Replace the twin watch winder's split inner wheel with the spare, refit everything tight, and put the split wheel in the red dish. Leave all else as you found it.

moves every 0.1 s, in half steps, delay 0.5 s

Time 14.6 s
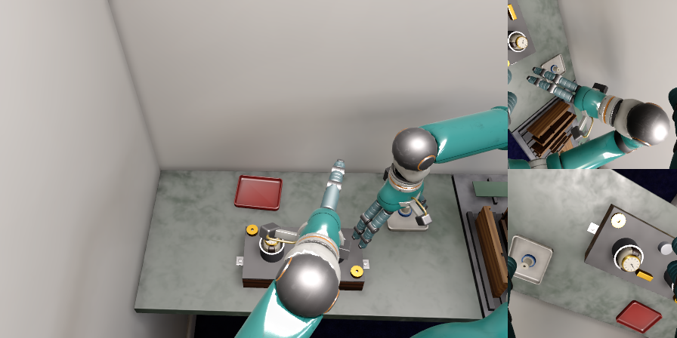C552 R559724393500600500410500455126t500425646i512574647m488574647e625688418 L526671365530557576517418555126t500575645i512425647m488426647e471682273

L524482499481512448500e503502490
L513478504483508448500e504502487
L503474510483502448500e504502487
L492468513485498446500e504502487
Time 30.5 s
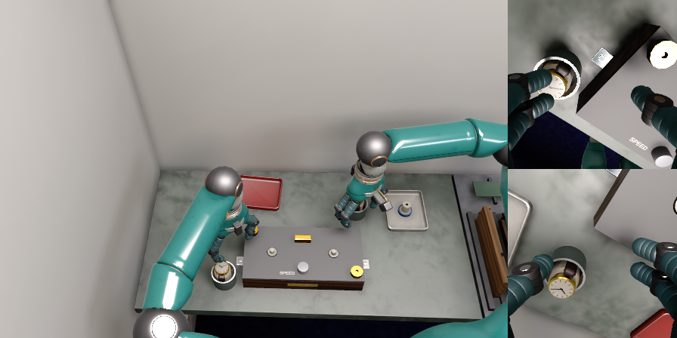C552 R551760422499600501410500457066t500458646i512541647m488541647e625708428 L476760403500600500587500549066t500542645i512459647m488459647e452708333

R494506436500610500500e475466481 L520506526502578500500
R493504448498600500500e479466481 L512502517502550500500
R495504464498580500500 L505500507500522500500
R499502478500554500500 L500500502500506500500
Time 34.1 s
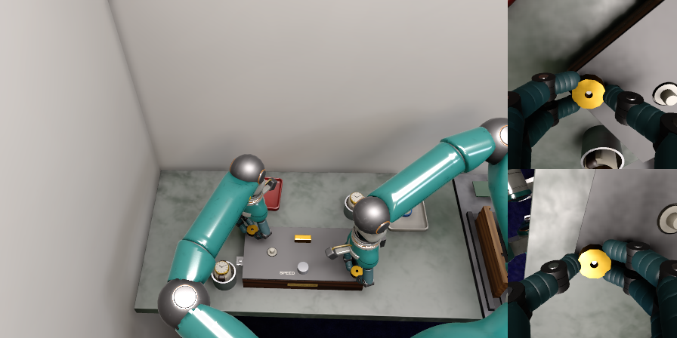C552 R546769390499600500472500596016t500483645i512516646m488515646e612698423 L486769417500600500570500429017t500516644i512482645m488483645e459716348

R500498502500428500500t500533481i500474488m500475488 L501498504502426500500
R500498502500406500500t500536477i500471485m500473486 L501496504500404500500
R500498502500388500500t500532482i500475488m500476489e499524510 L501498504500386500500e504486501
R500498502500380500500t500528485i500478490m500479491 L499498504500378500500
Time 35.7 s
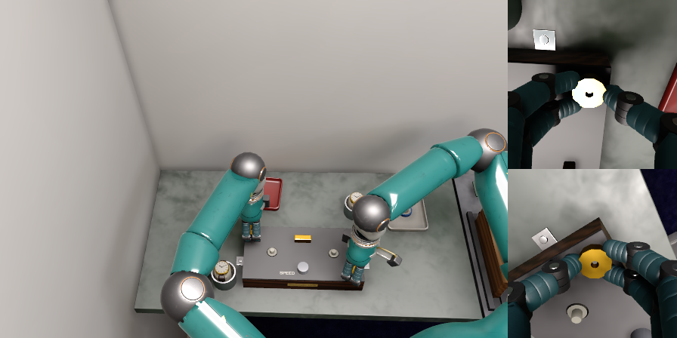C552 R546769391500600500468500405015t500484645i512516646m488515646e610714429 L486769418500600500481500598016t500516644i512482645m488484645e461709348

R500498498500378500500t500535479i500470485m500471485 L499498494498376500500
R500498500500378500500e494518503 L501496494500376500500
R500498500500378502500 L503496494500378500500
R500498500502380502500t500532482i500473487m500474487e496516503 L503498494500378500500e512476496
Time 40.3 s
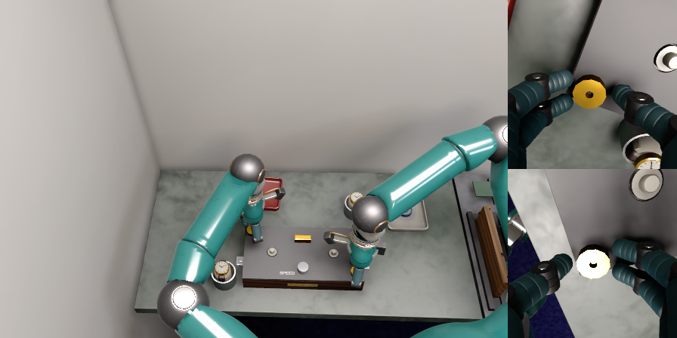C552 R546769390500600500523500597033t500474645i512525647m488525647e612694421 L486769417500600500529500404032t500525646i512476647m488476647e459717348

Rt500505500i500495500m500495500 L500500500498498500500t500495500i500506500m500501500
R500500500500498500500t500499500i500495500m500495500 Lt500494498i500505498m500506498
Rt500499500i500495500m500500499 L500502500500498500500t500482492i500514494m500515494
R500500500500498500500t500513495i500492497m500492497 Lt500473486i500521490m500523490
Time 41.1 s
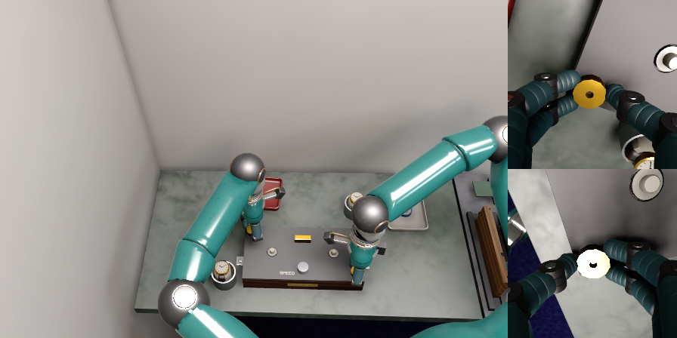C552 R546769390500600500522500597021t500479646i512516647m488518647e612695421 L486769417499600500530500405019t500518646i512483647m488482647e459717348

R502498502500380500500t500528486i500479491m500479491e500526514 L500498502500380500500t500478489i500517493m500519492
R502498502500378500500t500529484i500478489m500478490 L500498502500378500500t500476488i500519492m500521491
R502500502500378500500i500477489e500526512 L500498500500378500500t500473486i500521491m500524490
R500498502500380500500t500529484m500477490 L500498500500378500500t500471484i500522490m500524489
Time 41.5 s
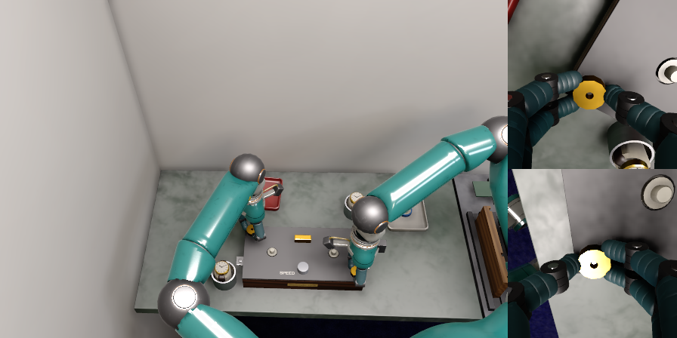C552 R546769390500600500498500600016t500483645i512515646m488516646e612695421 L486769417500600500552500414017t500517645i512483646m488482646e459716348

R500498502500378500500e497524510 L498498500500376500500
R500498502500378502500 L498498500500378500500
R500498502500378502500 L498498500500378500500
R498498502500378500500e495522507 L498498500500378500500
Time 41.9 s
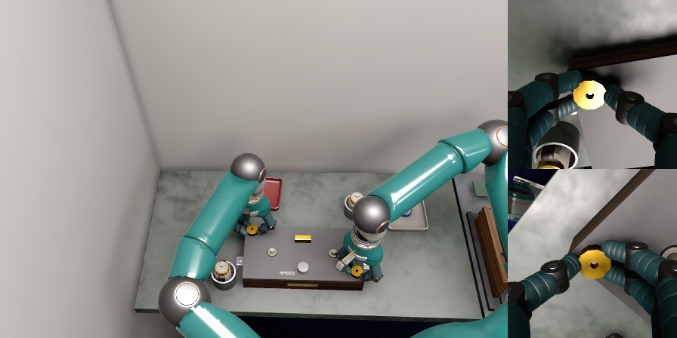C552 R546769390500600500422500563016t500483645i512515646m488516646e612701424 L487769417500600500599500485017t500517645i512484646m488483646e460714348

R498498502500380500500 L498498498500378500500e506482497
R498498502500380500500 L498498498500378500500
R498498502500378500500e493526507 L498498498500378500500
R498498500500378502500 L498498498500378500500
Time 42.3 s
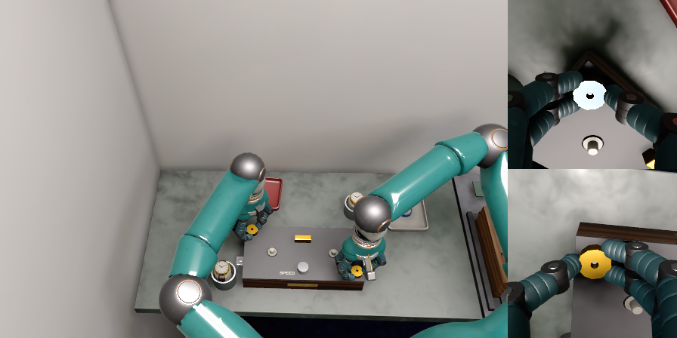C552 R546769390499600500405499468016t500483645i512515646m488516646e611709427 L486769418500600500566500575016t500517645i512484646m488483646e460711348

R498498500500378502500e494516503 L500498498500378500500
R498498500502378502500 L500498498500378500500
R498498498502378500500 L499498496500378500500e508480497
R498498498500380500500 L499498496500378500500
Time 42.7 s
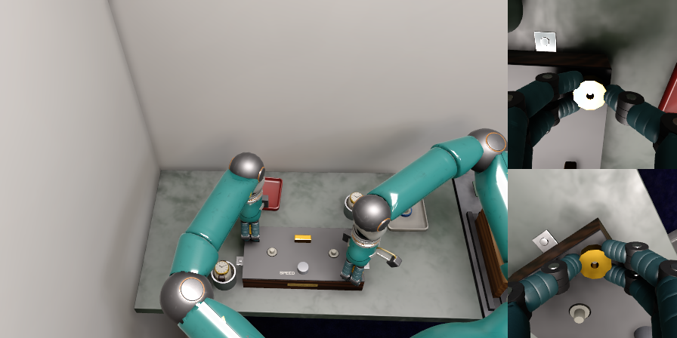C552 R546769390500600499455499411016t500483644i512516646m488516646e610712428 L486769418500600500493500600016t500517645i512484646m488483646e461709348

R498498498500380500500e492518503 L500498498500378500500
R500498498500378502500 L502498498500378500500
R500498498500378502500 L502498498500378500500
R500498498500378502500e494522503 L502498498500378500500
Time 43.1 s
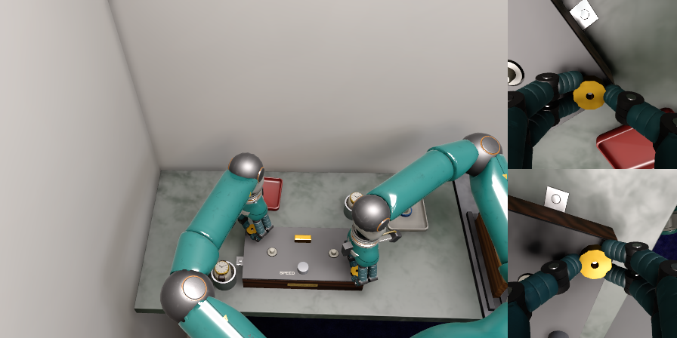C552 R546769390499600500541500409016t500483644i512515646m488516646e609717430 L486769418500600500418500557016t500517645i512484646m488483646e462706347

R500498498500386502500 L502498498500386500500
R500498500500428502500 L502498498500428500500
R500498500500474500500
R500498500502496500500 L500498500500496500500
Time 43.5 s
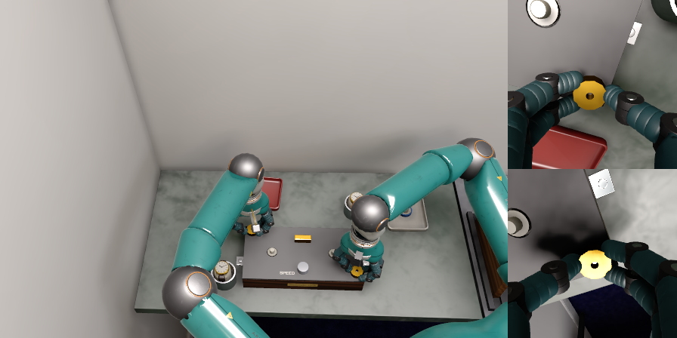C552 R545769390500600500599500485016t500483645i512515646m488516646e607723430 L486769417500600500408500461016t500517645i512484646m488483646e464701346

hold
Rt500522490i500482493m500482493 Lt500478489i500516493m500518492
Rt500508497i500494498m500494498 Lt500492497i500506498m500507498
Rt500499500i500501500m500501500 Lt500501500i500499500m500499500
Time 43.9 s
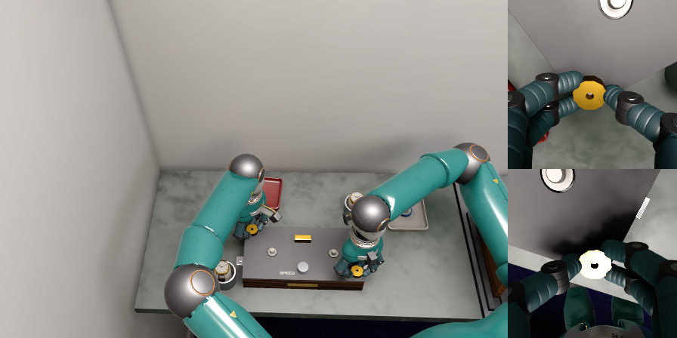C552 R546769390500600500592500538016t500483645i512515646m488516646e606726431 L486769417500600500441500419016t500517645i512484646m488483646e465700346

R500498500498502500500t500498500i500502500m500502500 L500498500500502500500t500502500i500498500m500498500
R500500500500510500500t500497500i500503500m500503500 L500498500500510500500t500503500i500497500m500497500
R500500502500550500500t500497500i500503500m500503500e506486499 L500500500500550500500t500503500i500496500m500497500e500502502
R500500502500592500500t500494500i500507500m500506500 L498500500498592500500t500505500i500495500m500496500
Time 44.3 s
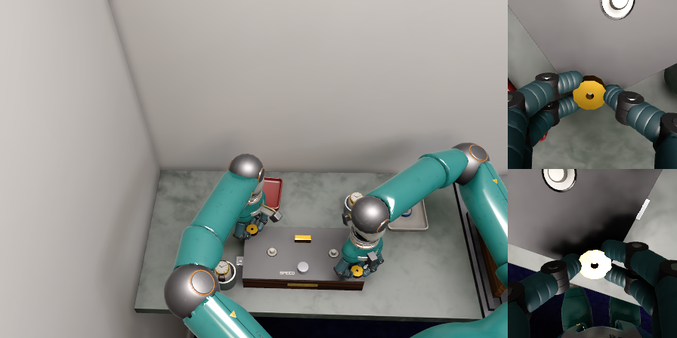C552 R546769390500600500592500538017t500483645i512516646m488517646e606726431 L486769417500600500441500419017t500517645i512484646m488482646e465700346

R500500502500614500500t500496500 L500500502500614500500
R500500500500620500500i500504500m500503500e506478497 L500502502500620500500i500497500
R500502502500622498500t500499500i500501500 L498500500500622500500
R500500502498622500500e510476497 L500500502500622500500
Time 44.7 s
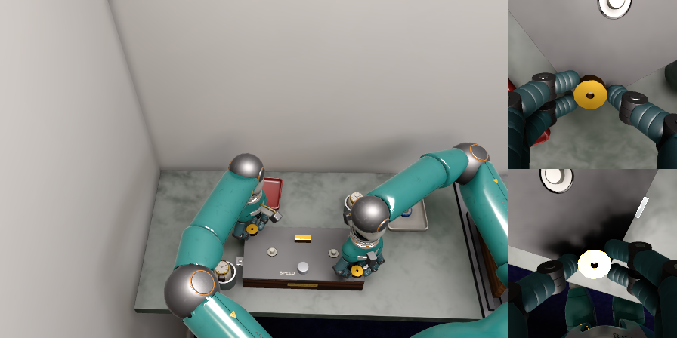C552 R545768390500600500597500524024t500479645i512519647m488520647e606725431 L486769417500600500429500429025t500521645i512480646m488479647e465700346

R502502502498622500500 L500502502500622500500
R502498500500622498500 L500500502500622500500
R502498500500622498500e505474495 L500498500500622500500e496510501
R502500500500622500500 L502500500500622500500
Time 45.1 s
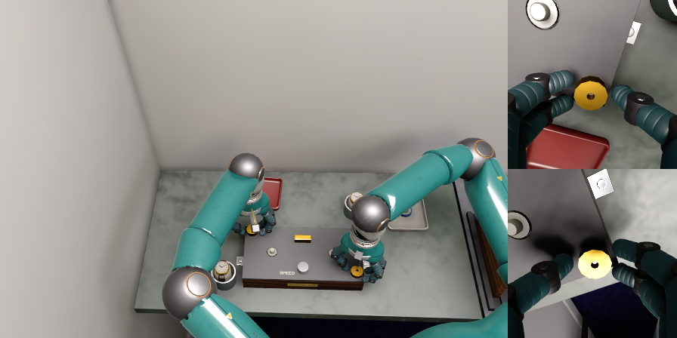C552 R545768390500600500587501451033t500475645i512525647m488525647e607722430 L486768417500600500400500496032t500525645i512476646m488476647e464703347

R502500500500624500500 L504500499500624500500
R502500500500622498500e505474493 L502500502500622500500
R502500500500622498500 L500500502500622500500
R500500498500622500500 L502500500500622500500e498506500
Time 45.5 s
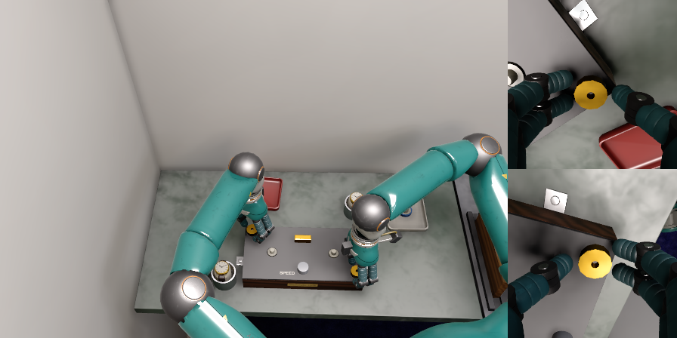C552 R546768390500600500516500401033t500475645i512525647m488525647e609717430 L486769418500600500434500576032t500525645i512476646m488476647e462707347

R500500498500622500500 L502502498500622500500
R502500500500622500500e507472491 L502500498500622500500
R500500500500622500500 L500500498500622500500
R500500498500622500500 L500500500500622500500
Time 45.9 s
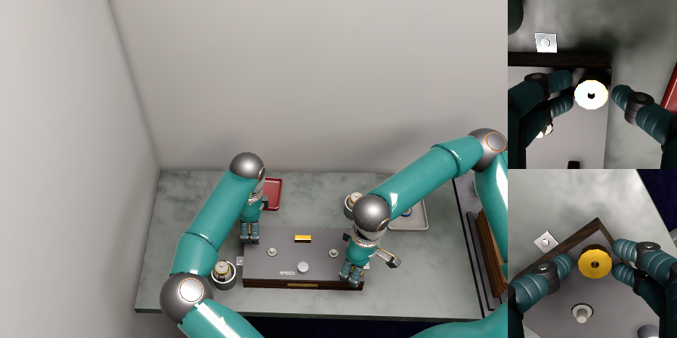C552 R546768391500600500433500426033t500475645i512525647m488525647e610712428 L486768418500600500518500598032t500525645i512476646m488476647e461710348

R500500498500622498500e503474490 L500502498500622500500
R500500498500622500500 L502500498500622498500
R500500498500622500500e504468485 L500498498500622500500e498506500
R498500498500622500500 L498500500500622500500
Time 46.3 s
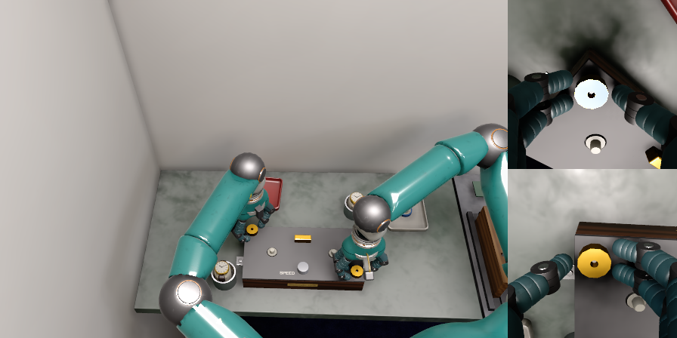C552 R546768390500600500401500517033t500475645i512525647m488525647e612705426 L486768417500600500593500537032t500525645i512476646m488476647e460712348

R498500500500622500500 L500500500500622500500
R498500500500614500500e502470484 L500502498500614500500
R500500500500572500500 L500500498500572500500
R500498500500528500500 L498500500500528500500
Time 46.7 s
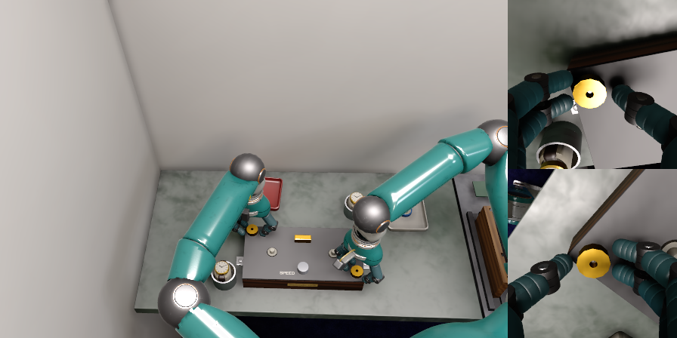C552 R546769390500600500442500582033t500475645i512525647m488525647e612701424 L486769417500600500592500460032t500525645i512476646m488476647e459715348

R500500500
L500500500
Rt500503500i500495500m500496500 Lt500497500i500504500m500504500
R500500500500498500500t500504500m500495500 L500500500500498500500t500496500m500505500
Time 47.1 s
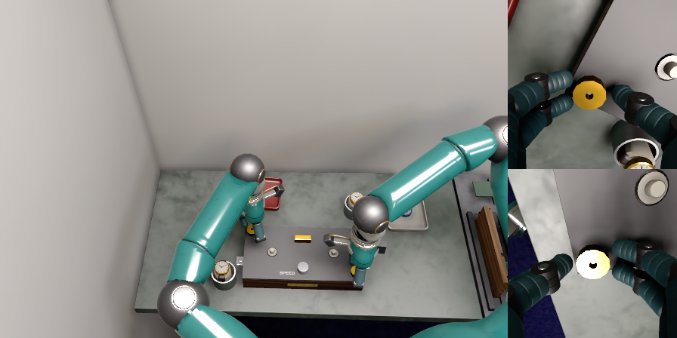C552 R546768390499600500525500597033t500475645i512525647m488525647e612693420 L486769417500600500530500405032t500525645i512476646m488476647e458717348

Rt500504500i500495500m500495500 Lt500496500i500504500m500505500
R500500500500498500500t500504500i500495500m500495500 L500500500500498500500t500496500i500504500m500505500
Rt500504500i500495500m500495500 Lt500496500i500504500m500505500
R500500500500498500500t500504500i500495500m500495500 L500500500500498500500t500496500i500504500m500501499
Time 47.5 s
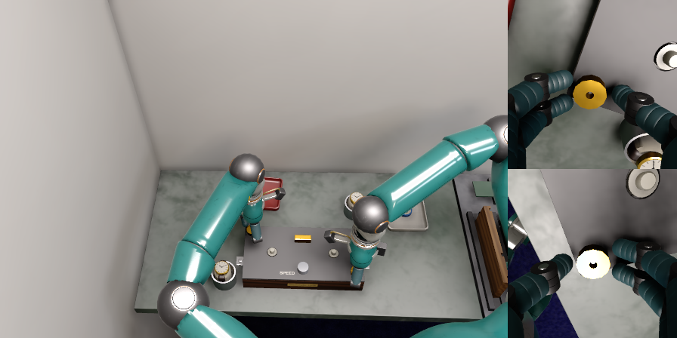C552 R546768390500600500527500596032t500475645i512524647m488524647e612693420 L486769417500600500527500404031t500525645i512476646m488477647e458717348

Rt500499500i500497500m500500499 Lt500496500i500499500m500500499
R500500500500498500500t500511496i500491497m500491497 L502500500500498500500t500490496i500508497m500510496
R500500500500490500500t500523489i500483492m500482492 L502500500500490500500t500481491i500516494m500518494
R500500500500456500500t500531484i500476488m500475489 L500500500500456500500t500480490i500518493m500519493e502492500
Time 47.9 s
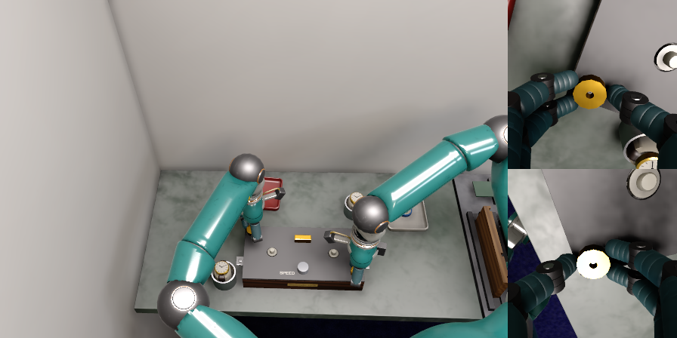C552 R546768390500600500526500597022t500479645i512518647m488519647e612694420 L486769417500600500529500404022t500520645i512481646m488481647e458717348

R502500500500418500500t500529484 L502498500500418500500
R502498500500396500500 L502498502500396500500
R502498500500388500500e502524514 L500498502500388500500e504486499
R502498502500388500500 L500498502500388500500
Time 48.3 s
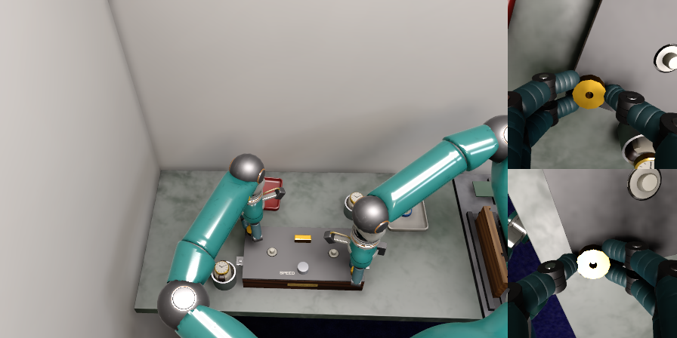C552 R546769390500600500522500597018t500481645i512515647m488517646e612694421 L486769417500600500532500405017t500517645i512483646m488483646e458717348

R502498502500388500500e502522512 L500498502500388500500
R502498502498388500500 L500498500500388500500
R502498502498388500500 L500498500500386500500
R500498502500388500500e497522508 L498498500500386500500
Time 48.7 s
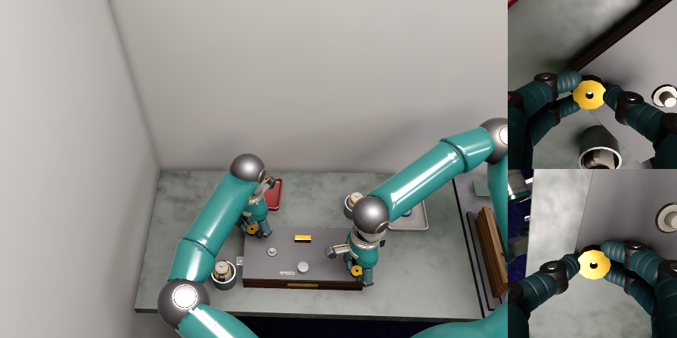C552 R546769390500600500455500589016t500482644i512515646m488516646e612699423 L486769417500600500585500448016t500517645i512483646m488484646e459715348

R500498502500388502500 L498498500500388500500t500477489i500518493m500519493e506484501
R500498502500388502500 L498498500500388500500t500474487i500520492m500521492
R500498502500388500500e495522507 L498498500500388500500t500471484i500522490m500523490
R498498502502386500500 L498498500500388500500
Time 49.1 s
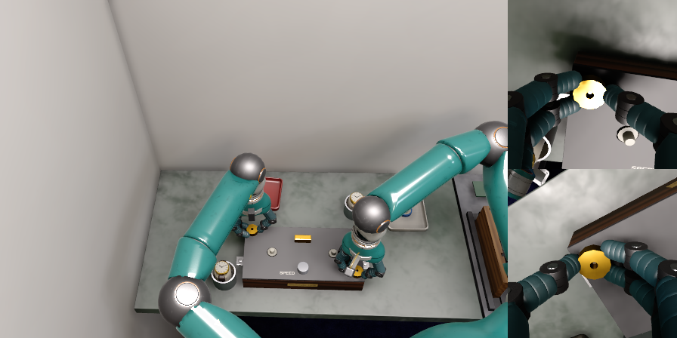C552 R546769390500600500407500537016t500483644i512515646m488516646e611703425 L487769418500600500599500517016t500517645i512483646m488484646e460713348

R498498502500386500500e495522507 L498498498500386500500t500474487i500519492m500521491
R498498502500388500500 L498498498500386500500t500472485i500522491m500523490
R498498502500388500500e495518505 L498498498500386500500t500472484
R498498500502388502500 L498498498500388500500
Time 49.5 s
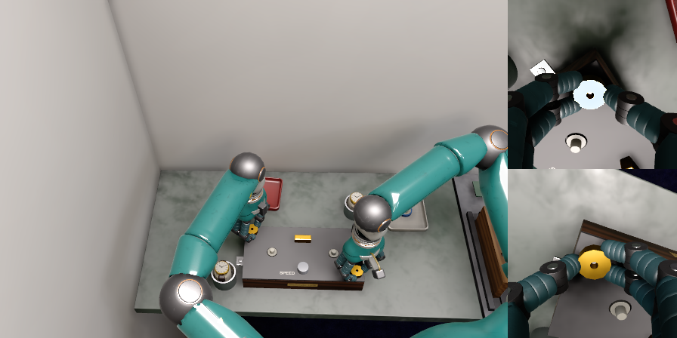C552 R546769390499600500410499457016t500483644i512515646m488516646e611709427 L486769418500600500554500584016t500517645i512484646m488484646e461711348

R498498500502386502500 L500498498498388500500i500521490e508482497
R498498500500388500500e492520503 L499498496498388500500
R498498500500388500500 L499498496500388500500
R498498500500386502500e496514503 L499498496500388502500
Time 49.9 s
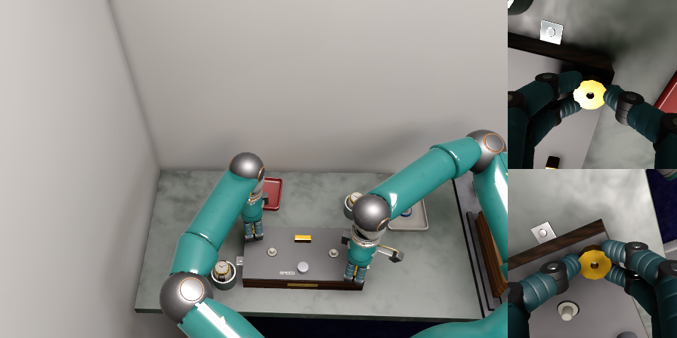C552 R546769390500600499480499402016t500483644i512515646m488516646e610715429 L486769418500600500465500594015t500517645i512484646m488485646e461708347

R498498500500388502500 L499498496500388502500
R498498498502388502500 L501498496500386500500
R500498498502388502500 L502498498500386500500
R500498498500386502500e494516501 L502498498500388500500e512480498
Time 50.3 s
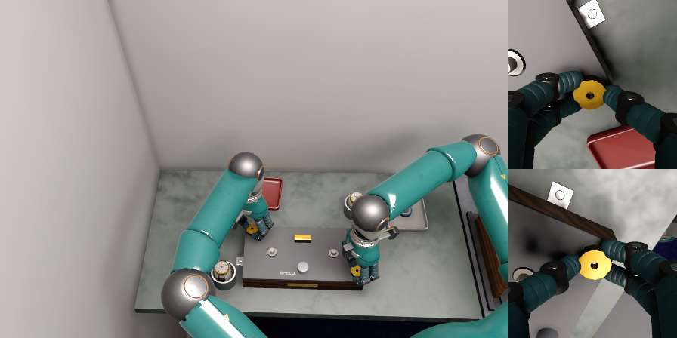C552 R546769390500600499550499413016t500483644i512515646m488516646e609718430 L486769418500600500412500547015t500517644i512484646m488484646e462706347

R500498500500394502500 L502498498500396500500
R500498500500432502500 L502498498500432500500t500477488i500518492m500519492
Lt500480491i500515494m500516494
R500498500500496500500
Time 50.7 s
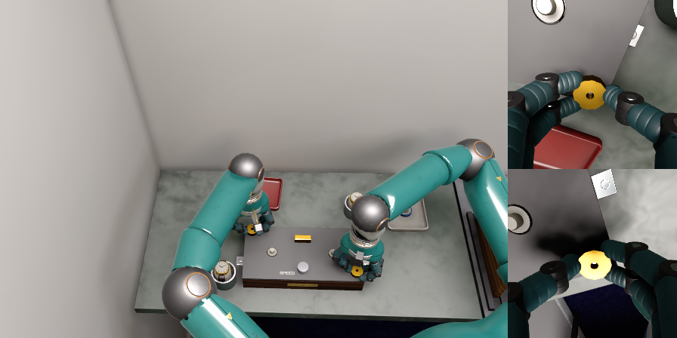C552 R546769390500600500598500478016t500483644i512515646m488516646e607722430 L486769417500600500406500467015t500517644i512484646m488484646e463703346

Lt500477489i500518492m500519492
Rt500521490i500482492m500482492 Lt500481491i500515494m500516494
Rt500507497i500494498m500494498 Lt500493497i500505498m500505498
R500498500500502500500t500499500i500501500m500501500 Lt500501500i500499500m500499500
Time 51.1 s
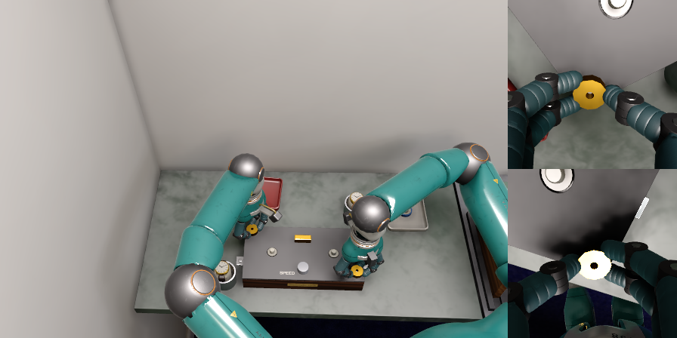C552 R546769390500600500593500538016t500483644i512515646m488516646e606726431 L486769417500600500442500419016t500517644i512484646m488484646e465699346

Rt500498500i500502500m500502500 L500500500500502500500t500502500i500498500m500498500
R498498500500510500500t500498500i500503500m500503500 L500500500500510500500t500503500i500497500m500497500
R500500500500550500500t500497500i500504500m500503500 L500500500500550500500t500503500i500496500m500496500
R500500500500592500500t500495501i500507500m500505500e506482499 L500500500498592500500t500506500i500494500m500493500
R500500502500616500500t500496501 L498500500498614500500t500504500i500496500
R500500502500620500500 L498500502500620500500m500497499
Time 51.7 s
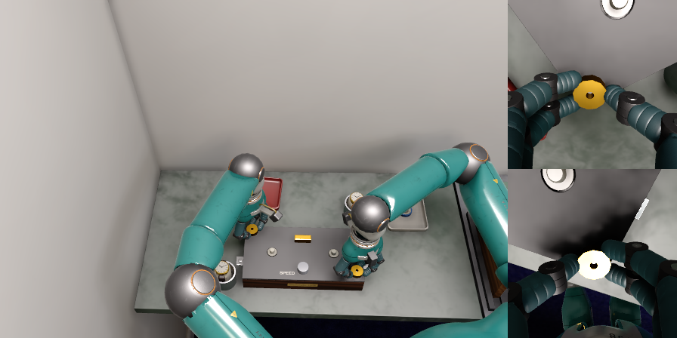C552 R546768390500600500593500538019t500481644i512516646m488518646e606726431 L486768417500600500441500419018t500518645i512482646m488483647e465699346

R502502502500622498500m500501500e508476497 L500502502500622500500m500499500e494514503
R500500502500622500500t500499500 L500500502500622500500
R502498502500622500500 L500500500500622500500
R502500500500622500500e507474495 L500500502500622500500t500501501m500501500
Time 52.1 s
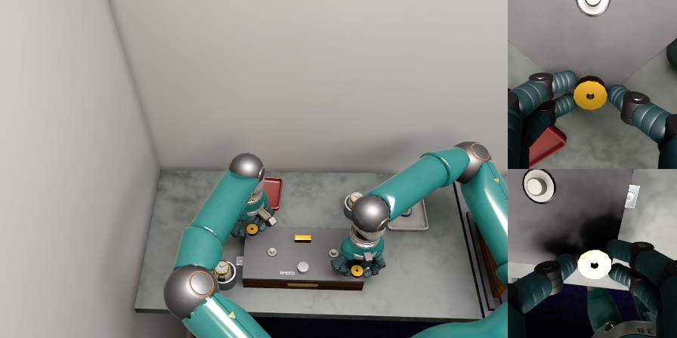C552 R546768390500600500600500504027t500477645i512521646m488522647e606724430 L486768417500600500417500444027t500523645i512478646m488478647e464701346

R502500500500622498500 L502500502500622500500
R502500500498622500500 L502500502500622500500e496510501
R502500500498622500500 L502500500500622500500
R502500500500622500500 L502500500500622500500
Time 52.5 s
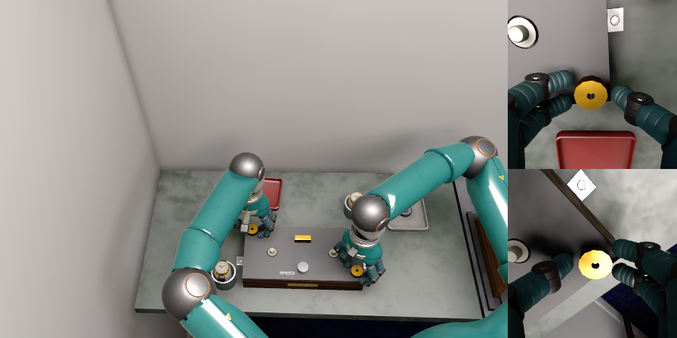C552 R546768391499600500557501418033t500475645i512525647m488524647e609718430 L486768418500600500408500540032t500525645i512476646m488475647e462705347

R500500498500622498500e503472492 L500502500500622500500
R500500498500622498500 L500500500500622500500
R500500500500622500500 L502500498500622500500e498506502
R502500500500622500500 L502500498500622500500
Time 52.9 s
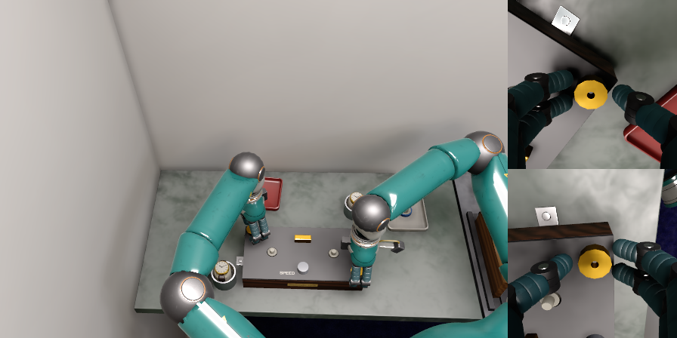C552 R546768390499600500471500404033t500474645i512525647m488524647e610713429 L486768418500600500474500596033t500526646i512476646m488475647e461708347

R502500498500622500500e505472489 L502498500500622500500
R500500498500622500500 L500500498500622500500
R498500498500622500500 L500502498500622500500
R498500498500622500500e503474490 L500500498500622500500
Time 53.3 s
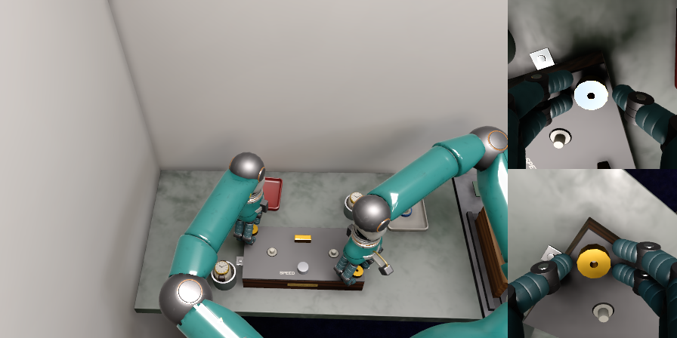C552 R546768390500600500412500452033t500474645i512525647m488524647e611709427 L486768418500600500550500587033t500526646i512476646m488476647e460711348

R500500500500622498500e502468486 L500500498498622500500
R500500500498622498500 L500500500500622500500
R498500500500622500500e502470484 L500502500500622500500e498506500
R498500500500622500500 L498500498500622500500
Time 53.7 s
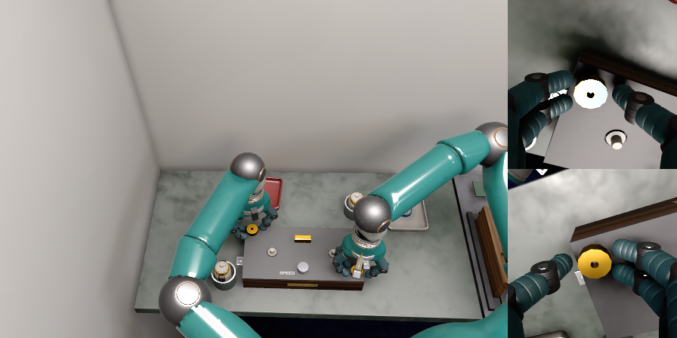C552 R546768390500600500408500539033t500474645i512525647m488524647e612704425 L486768417500600500599500515033t500526646i512476646m488476647e460713348

R498498498500622500500 L498498498500622500500
R498500500500614500500e500470482 L498500500500614500500
R500500502500572500500 L500500502500572500500
R500500500500526500500 L500500500
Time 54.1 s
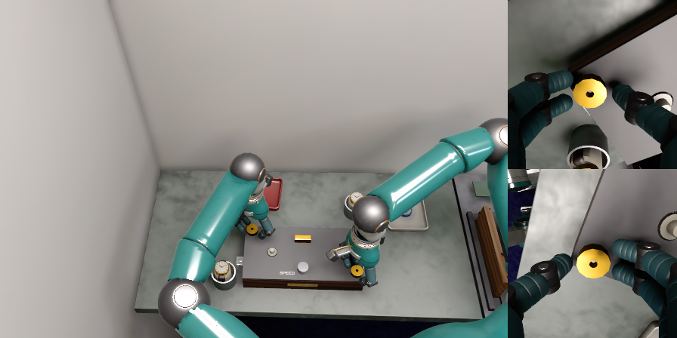C552 R546768390500600500473500596033t500474645i512525647m488524647e612698423 L486768417500600500574500433033t500526646i512476646m488476647e459716348

L500500500500504500500
R500500500
R500500500500500500500
hold
